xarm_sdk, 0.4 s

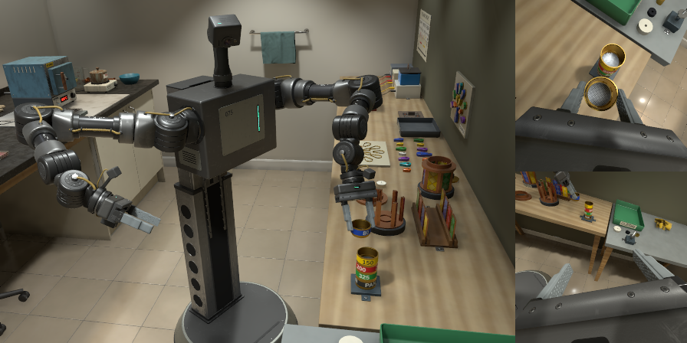R 312 -523 1105, 73 51 -46, 68 -62 39, 110. L 632 -54 993, 45 -35 -82, -61 -79 0, 55. Base. Camera 1164 -1028 1673, -63 66 -42, 74 67 -5
right.set_servo_cartesian([312.2, -523.1, 1105.4, 139.6, -52.8, 82.1])
right.set_gripper_position(850)
left.set_servo_cartesian([631.5, -53.6, 993.0, 179.7, -34.7, -37.7])
left.set_gripper_position(422)
base.move(0.0, 0.0, 0.0)

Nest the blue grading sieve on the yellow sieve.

right.set_servo_cartesian([312.2, -522.9, 1105.5, 139.6, -52.8, 82.2])
left.set_servo_cartesian([686.3, -113.2, 1001.5, 180.2, -34.9, -36.7])
left.set_gripper_position(354)
